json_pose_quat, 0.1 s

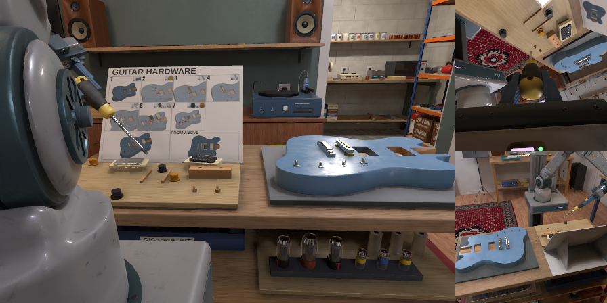R 467 184 1083, -17 -68 -71, 85 -47 24, 31. Camera -96 -152 1134, 95 7 -31, 7 -100 -2
{"arm": {"position": [0.467, 0.184, 1.083], "rotation": [0.283, 0.818, 0.432, -0.253], "gripper": 0.031}}

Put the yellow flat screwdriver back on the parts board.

{"arm": {"position": [0.466, 0.189, 1.045], "rotation": [0.260, 0.751, 0.526, -0.301], "gripper": 0.022}}
